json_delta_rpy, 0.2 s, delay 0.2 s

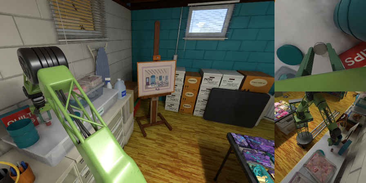R 954 136 1140, -1 0 -100, 13 99 -1, 38. Camera 6 131 1698, 65 -63 -43, -70 -72 0

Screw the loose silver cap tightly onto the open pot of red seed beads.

{"arm": {"position": {"x": 9.3, "y": -0.6, "z": 0.1}, "rotation": {"roll": 0.2, "pitch": 0.0, "yaw": -0.3}, "grip": 0.00}}
